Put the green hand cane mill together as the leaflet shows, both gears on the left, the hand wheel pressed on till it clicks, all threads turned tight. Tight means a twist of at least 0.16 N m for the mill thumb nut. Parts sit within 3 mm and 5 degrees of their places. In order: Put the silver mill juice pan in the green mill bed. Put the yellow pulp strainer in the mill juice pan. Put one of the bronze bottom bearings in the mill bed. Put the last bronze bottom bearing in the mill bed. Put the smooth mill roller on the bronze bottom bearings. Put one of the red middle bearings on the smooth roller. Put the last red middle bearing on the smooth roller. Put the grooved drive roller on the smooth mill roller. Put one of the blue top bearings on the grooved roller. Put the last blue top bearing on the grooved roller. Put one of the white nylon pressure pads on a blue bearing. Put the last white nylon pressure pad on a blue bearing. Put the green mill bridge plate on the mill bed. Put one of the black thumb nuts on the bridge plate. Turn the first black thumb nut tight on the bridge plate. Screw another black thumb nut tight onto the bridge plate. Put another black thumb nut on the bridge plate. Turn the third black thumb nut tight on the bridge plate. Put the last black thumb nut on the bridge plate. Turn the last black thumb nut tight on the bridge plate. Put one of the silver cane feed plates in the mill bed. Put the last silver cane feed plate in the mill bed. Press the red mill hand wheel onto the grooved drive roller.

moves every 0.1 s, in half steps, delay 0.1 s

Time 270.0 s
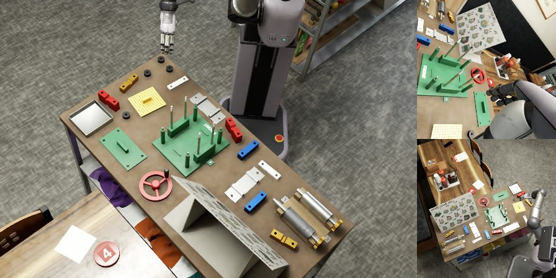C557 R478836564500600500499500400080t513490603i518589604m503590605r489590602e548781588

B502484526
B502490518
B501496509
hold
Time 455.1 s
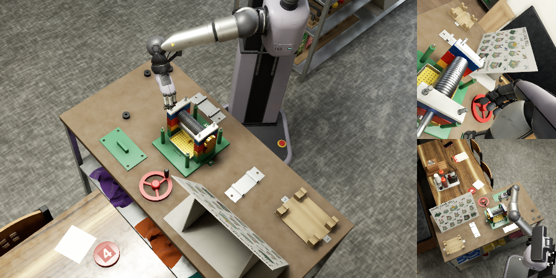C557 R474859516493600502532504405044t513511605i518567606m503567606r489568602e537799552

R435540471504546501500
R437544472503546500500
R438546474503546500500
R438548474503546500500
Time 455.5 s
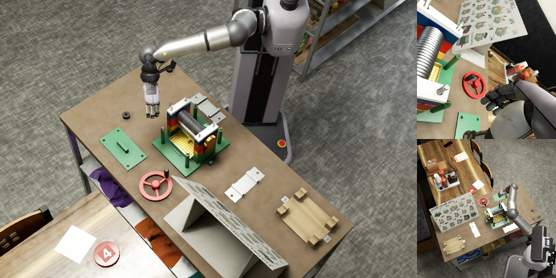C557 R462867511496600506504506400044t513511605i518567606m503567606r489568602e530807549

R441550474503546500500
R441552474501546498500
R443554475501546498500
R443554478501546498500
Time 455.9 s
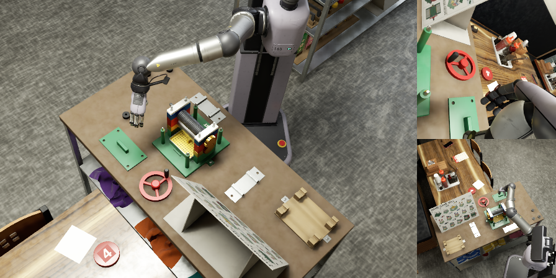C557 R452875506499600509480508402044t513511605i518567606m503567606r489568602e524817546

R446556477501546498500
R447558479501546498500
R450560479501546498500
R453564481500548497500
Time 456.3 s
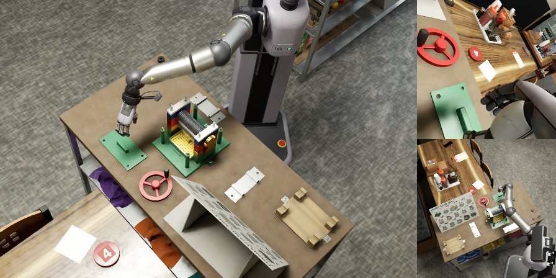C557 R442885502503599510453511412044t513511605i518567606m503567606r489568602e518828545

R457566482500546497500
R468570488500540497500
R480568493500532497500
R491546498500520500500
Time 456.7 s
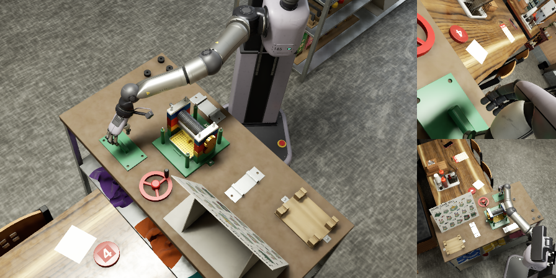C557 R435897499508599509432513428044t513511605i518567606m503567606r489568602e512840546

R500522500
hold
R503498503
hold
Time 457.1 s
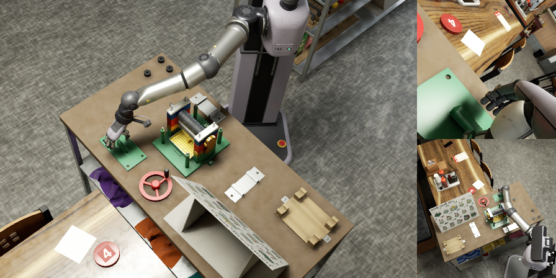C557 R435902499509599509428512432044t513511605i518567606m503567606r489568602e512842546

hold
hold
R502512501498500499500
R502526501
R500536503497500500500
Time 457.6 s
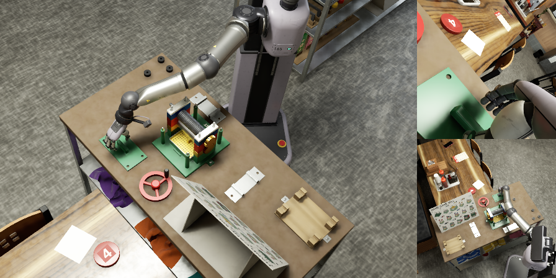C557 R434905499509599508428512432044t513511605i518567606m503567606r489568602e511844546

R500534503
R502522501
hold
R503502503
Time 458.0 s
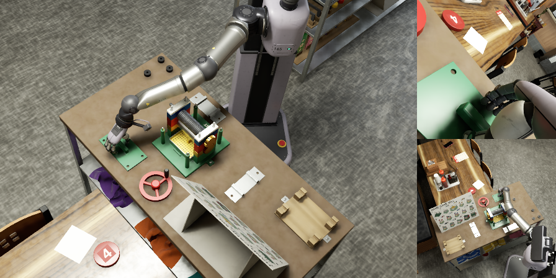C557 R434909499509599508428512432044t513511605i518567606m503567606r489568602e510846547

hold
hold
Rt500507500i500495500m500494500
Rt500520500i500489501m500489502
Ri500481496m500483495
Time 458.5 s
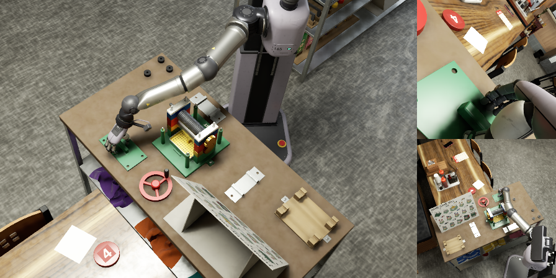C557 R434909499509599508428512432038t513514605i518565606m503564606r489568602e510846547

Ri500481495m501483493
Rt500514498i499482494m501483492
Rt500516496i499483492m501486494
Rt500521493i499483491m500487493
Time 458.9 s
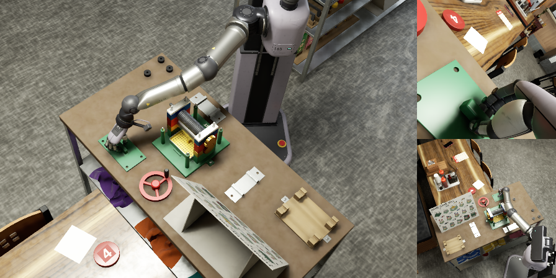C557 R434909499509599508428512432009t513525606i518546603m504546601r489568602e510846547

Rt500524492i498484491m500486491
Rt499525491i498485491
Rt499527491i499486492
Rt500529490
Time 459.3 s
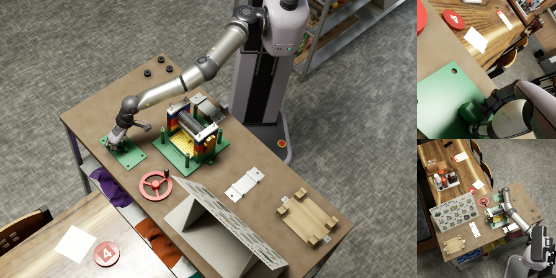C557 R435909499509599508428512432008t510523606i517544601m505544600r489568602e510846547

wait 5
R500496503
hold
hold
hold
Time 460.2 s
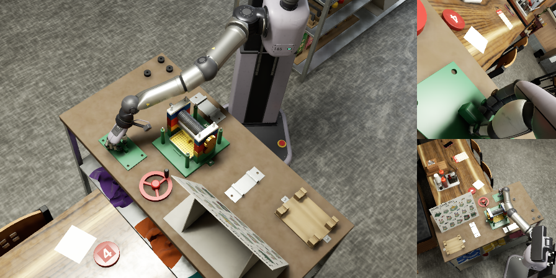C557 R434909499509599508428512432008t510523606i517544601m505544600r489568602e510846547

R503468503
R504436501
R507402504
R512380505
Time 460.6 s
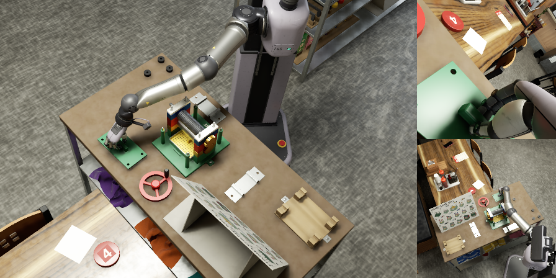C557 R434903499509599508428512432008t510523606i517543601m505545600r489568602e512841546

R515368507
R516366509
R516376509503500500500
R515392507
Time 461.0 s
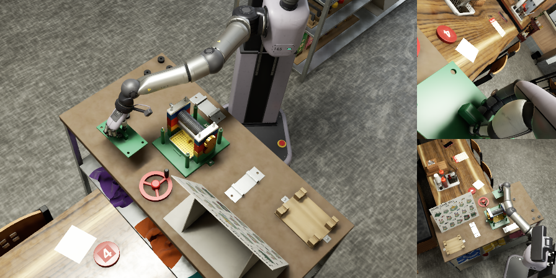C557 R436881500509599507428511432008t510523606i517543601m505545600r489568602e516829545

R510428506
hold
R503486503
hold
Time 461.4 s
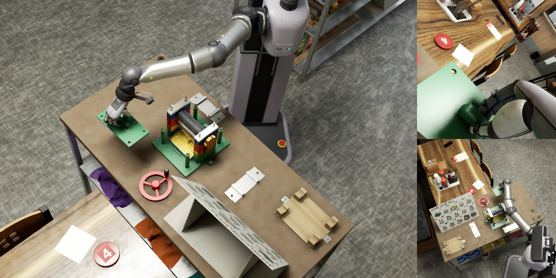C557 R438870501509599509428512432008t510523606i517543601m505545600r489568602e517826546

hold
hold
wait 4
B502503500
B507513500
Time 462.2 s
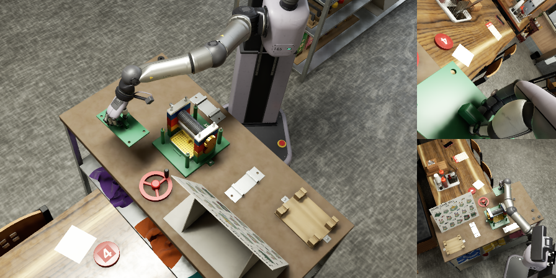C557 R438870500509599509428513432008t510523606i517543601m505545600r489568602e517826545

R507494501 B514526499
B521538499
B525546499
B526549499
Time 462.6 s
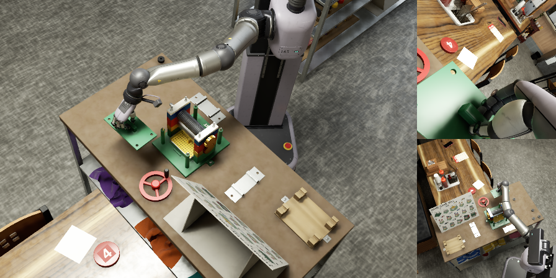C557 R451870495509599508428512432008t510523606i517543601m505545600r489568602e534825538

B525547500
B522541500
B517531499
B510518499
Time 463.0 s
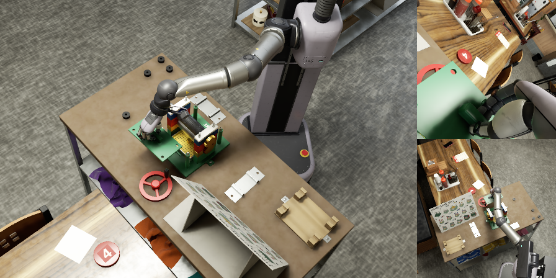C557 R471870485509599509428513432008t510523606i517543601m505545600r489568602e551826530

hold
hold
hold
hold
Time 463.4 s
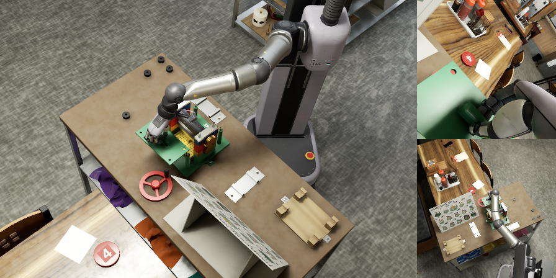C557 R473870485509599508427513432008t510523606i517543601m505545600r489568602e552826529

hold
R507494501
hold
hold
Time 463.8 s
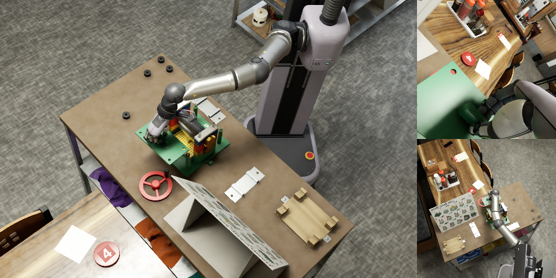C557 R474870484509599509427513432008t510523606i517543601m505545600r489568602e553825529

R515466516
R532434527501502498500
R543406536
R546394539501502498500
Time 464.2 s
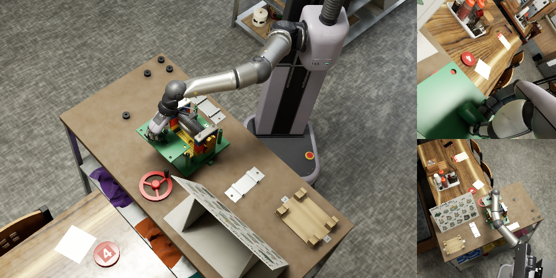C557 R476864487510599509427513433008t510523606i517543601m505545600r489568602e558820529

R543390539501502498500
R544390540501502498500
R551396546501504498500
R560410553503504497500
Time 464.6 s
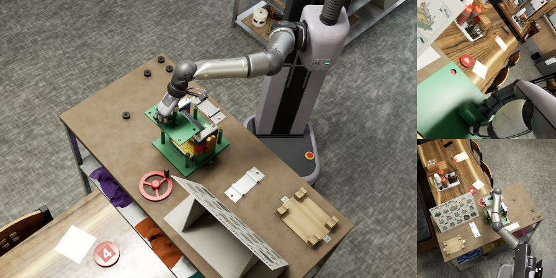C557 R484846494511599509426514434008t510523606i517543601m505545600r489568602e566810530

R567452560
R570500562503502497500
R560552553
R544582538503502497500
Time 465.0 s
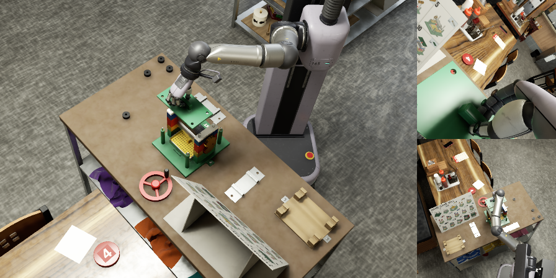C557 R496841505512599510425516435008t510523606i517543601m505545600r489568602e579806530

R526592522
R512580513
R506550508
hold
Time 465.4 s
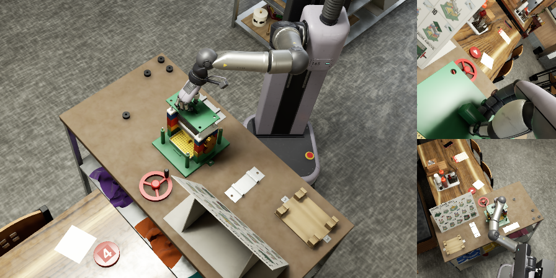C557 R499856507513599511425517436008t510523606i517543601m505545600r489568602e583811527

hold
hold
R502496501
hold
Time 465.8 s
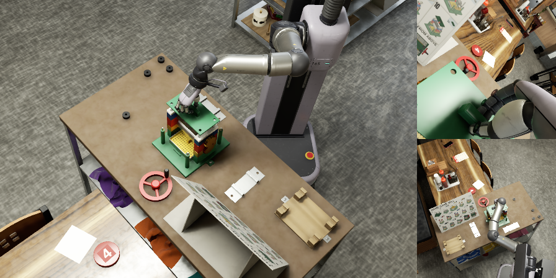C557 R499857508513599511425517436008t510523606i517543601m505545600r489568602e583811527

hold
hold
R502496501
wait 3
R504498501
R504502501500502503500
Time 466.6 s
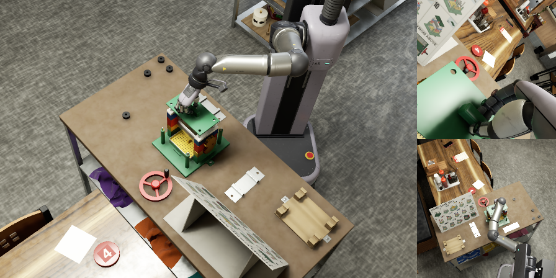C557 R499857507513599511425517436008t510523606i517543601m505545600r489568602e583811527

R504506501
R504510501
R503512503
R503514503
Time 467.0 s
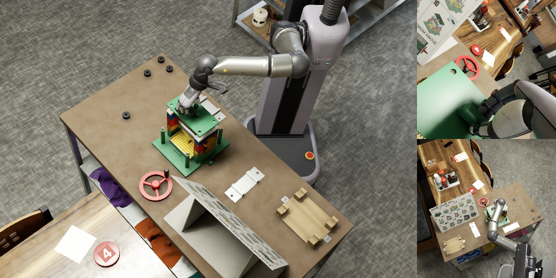C557 R499859507512599511424516437008t510523606i517543601m505545600r489568602e584812527

R503510503
hold
hold
hold
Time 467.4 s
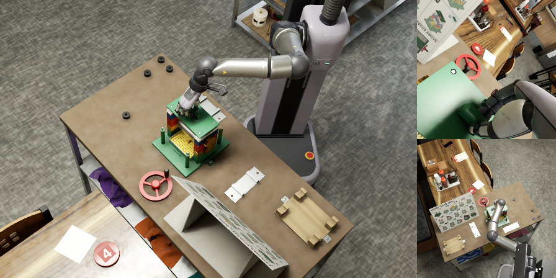C557 R499861507512599511424516437008t510523606i517543601m505545600r489568602e584813526

R502504501
R502512501
R502520501498498499500
R502518504
R502512504
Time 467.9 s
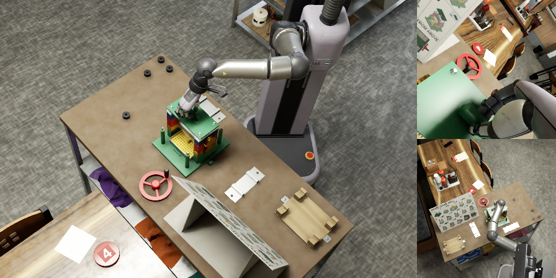C557 R499864507513599511425517436008t510523606i517543601m505545600r489568602e584814526

hold
hold
Rt502492499i500503501m500503501
Rt505478498i499509500m501511501
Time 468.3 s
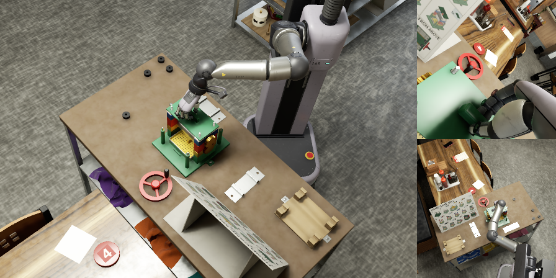C557 R499865507513599510425516436009t510522606i517543601m505544600r489568602e583814526

Rt509477498m501510500
R503500503t506483498i499509499m501511501
Rt499495499i500514503m500512503
Rt495502500i501510504m499508504
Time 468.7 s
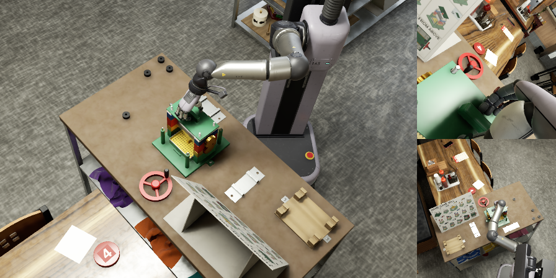C557 R499865508513599510425516436045t516502604i516558603m505561603r489568602e583814526

R503498500t496506500i501505503m498503503
Rt498506500i501501501
hold
Ri500500501
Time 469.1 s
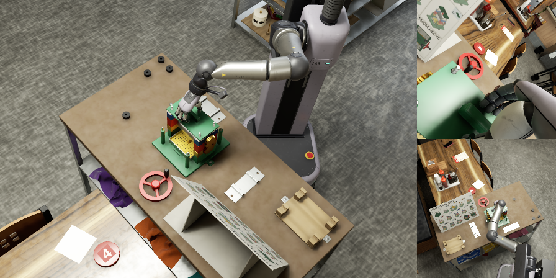C557 R499865507513599510425516436040t513508604i517561605m504561605r489568602e584814526

Rt500502500
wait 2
R499464507i500509500m500508501r500502500
R497432519t500497500i500514499m500511500r500505500
R489424553497500503500i500511499m500510500
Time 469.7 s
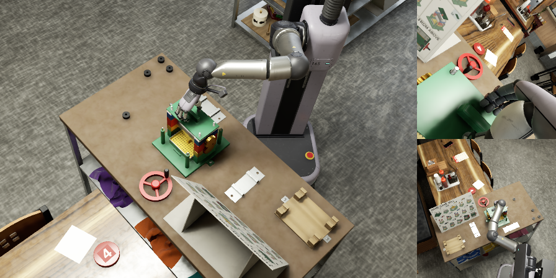C557 R499861508513599510425517436047t513508604i517568605m504568605r489570602e583812527

R480444588i500504500
R474478614496498505500
R470504624496498505500
R469522626496498505500
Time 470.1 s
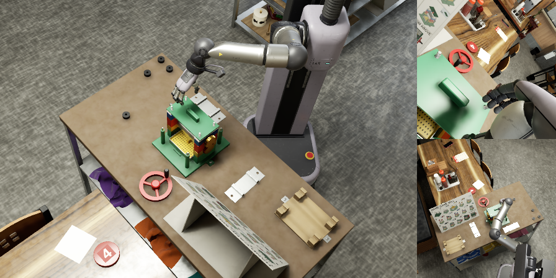C557 R494855528510599508425513435054t513506604i517573605m504573605r489573602e579805531

R470532624497498503500e444466531
R472538623497498503500
R471542620498498506500
R471546620
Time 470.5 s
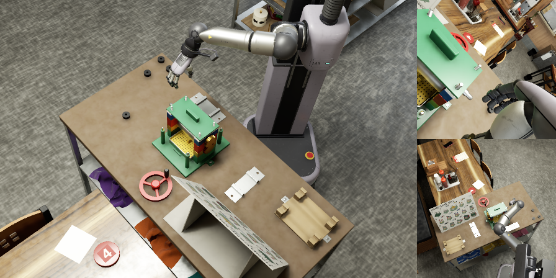C557 R489861547508600506426510434054t513506604i517573605m504573605r489573602e568799537

R473548619498498506500
R474552617496498505500
R472556616
R474560614497500503500
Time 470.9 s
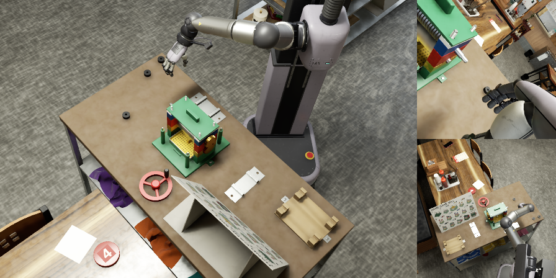C557 R483871568505600504426507433054t513506604i517573605m504573605r489573602e553798546

R474562611498500506500
R475568607498498506500
R476574603498498506500
R478582597496498505500
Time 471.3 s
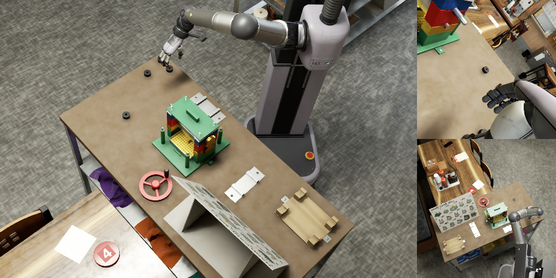C557 R478883587503600502427503432054t513506604i517573605m504573605r489573602e536802558

R480590588
R487594565497498503500
R492592540499500504500
R499562517
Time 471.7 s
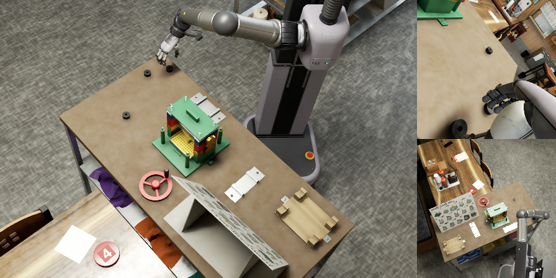C557 R475899600501600500427500431054t513506604i517573605m504573605r489573602e524812569

R502530504
R503506500
hold
hold
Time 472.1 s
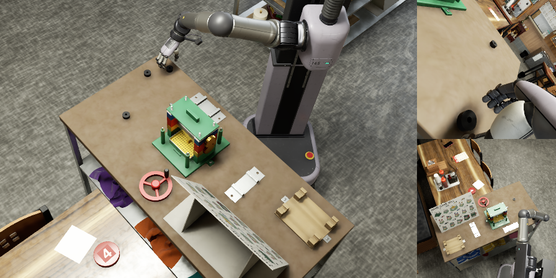C557 R475904601500600500427500432054t513506604i517573605m504573605r489573602e522814570

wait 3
R503498497
hold
hold
R501498498
hold
hold
R504512498500498500500
R504528498e491510516
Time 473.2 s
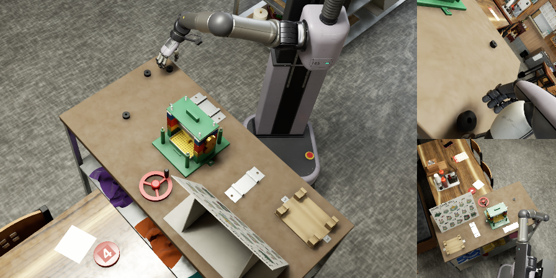C557 R475904600500600500427500432054t513506604i517573605m504573605r489573602e522815570

R504536498
R504534498
R503522500
hold
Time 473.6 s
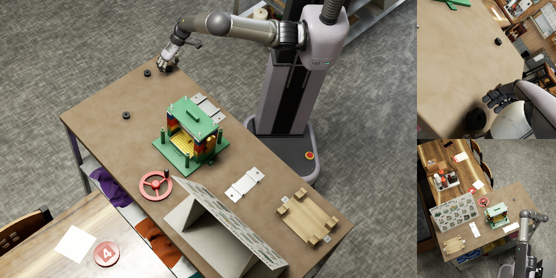C557 R475910600500600500427500431054t513506604i517573605m504573605r489573602e521817573

R501502498
hold
hold
Rt500515500i500487500m500487500
Rt500522500i501487501m499489502
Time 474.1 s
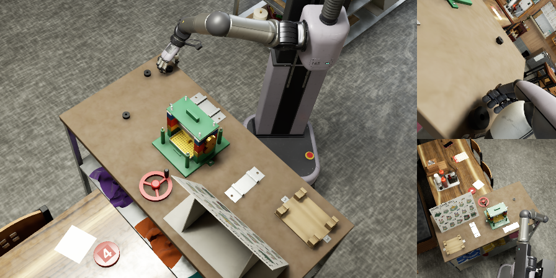C557 R475911600500600500427500431041t513512605i518566606m504567605r489573602e521817573

Ri501488501m499489502
Ri500488500m500488500
Rt500506500i499486498m501489499
Rt500509498i499485497m501485496
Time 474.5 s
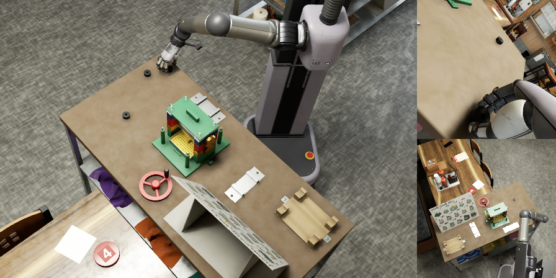C557 R475910600500600500427500431023t513521606i518557607m503558607r489573602e521817573

Rt500516496m501484494
Rt500521494m501483492
Rt500525493m501483491
Rt500528492m501483491
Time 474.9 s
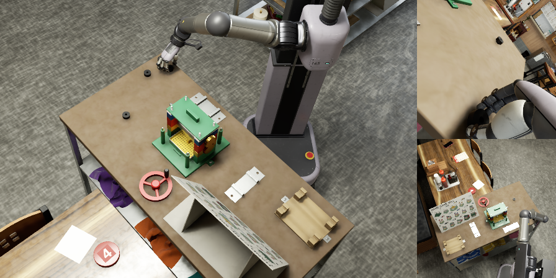C557 R475910600500600500427500431022t512519606i518553606m504554606r489573602e521817573

hold
hold
R502470494500496500500
R506440484500492500500
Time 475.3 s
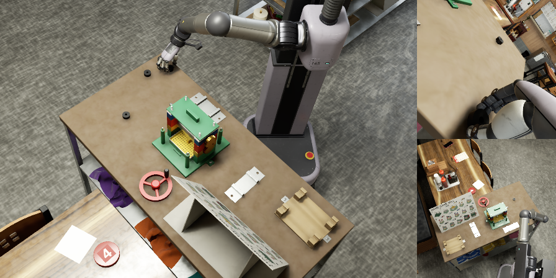C557 R475910600500600500428500431022t511519606i518553606m506554606r489573602e521817573

R512416458500482500500
R523410430500474500500
R525412409500466500500
R529416398500464500500
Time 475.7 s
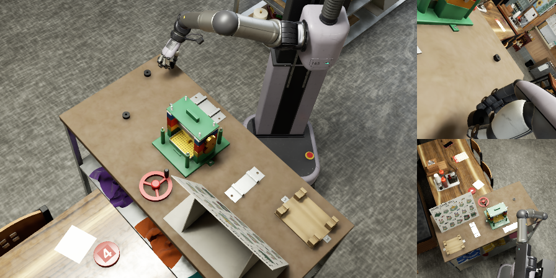C557 R478895590500600500438500421022t511519606i518553606m506554606r489573602e529807565

R528420396498464499500e564448452
R530420394498464499500e566454456
R531422395498464499500e566460459
R531424395500464500500e566468462
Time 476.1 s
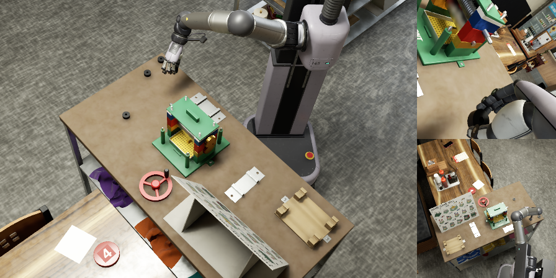C557 R483880571500600500457500410022t511519606i518553606m506554606r489573602e541799556

R530426394500464500500
R530426391500464500500
R530428391500464500500
R531430390500462500500
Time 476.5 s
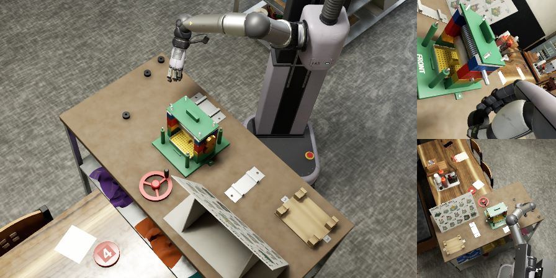C557 R487868552500600500478500402022t511519606i518553606m506554606r489573602e552795550

R531432390498462499500
R531438392498464499500
R527466407498470499500
R521492429500478500500
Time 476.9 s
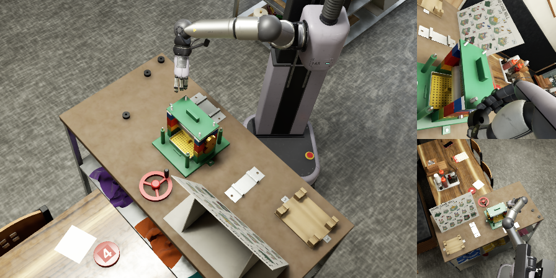C557 R493857534500600500500500400022t511519606i518553606m506554606r489573602e560794546

R512506458500488500500
hold
hold
hold
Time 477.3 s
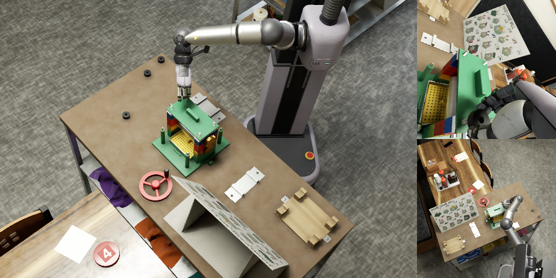C557 R494858528500600500505500400022t511519606i518553606m506554606r489573602e560795544

hold
hold
hold
R503498503
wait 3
